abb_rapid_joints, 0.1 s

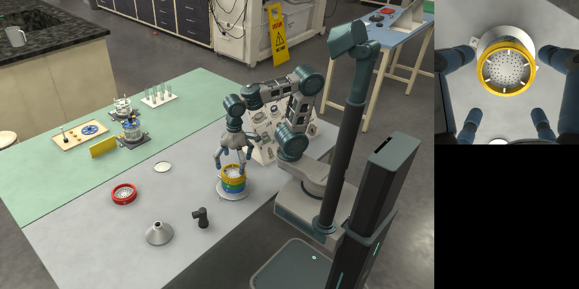R joints 0 -59 -15 124 -2 70 -8, 347 221 161, -1 1 -100, 34 94 1, 114, tips 0 -67 157, 67 0 158, 0 67 158, -66 0 157. Torso joints 594. Base. Camera -384 1005 1063, 58 -55 -61, -70 -71 -2
MoveAbsJ [-0.5,-59.2,-15.0,124.4,-2.4,70.3,-8.3], vmax, fine, tool0;
g_MoveTo 114.5;
Set_thumb [0.0,-66.7,157.4];
Set_index [66.6,0.0,157.9];
Set_middle [0.0,66.8,158.0];
Set_ring [-66.3,0.0,157.4];
Set_torso [594.1];
Set_base [0.0,0.0,0.0];

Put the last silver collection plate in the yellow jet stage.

MoveAbsJ [-0.6,-59.3,-15.2,124.5,-2.2,70.3,-8.1], vmax, fine, tool0;
g_MoveTo 114.7;
Set_thumb [0.0,-66.5,157.4];
Set_index [67.4,0.0,158.1];
Set_middle [0.0,67.2,158.0];
Set_ring [-67.3,0.0,157.4];
Set_base [-5.9,-0.1,1.2];
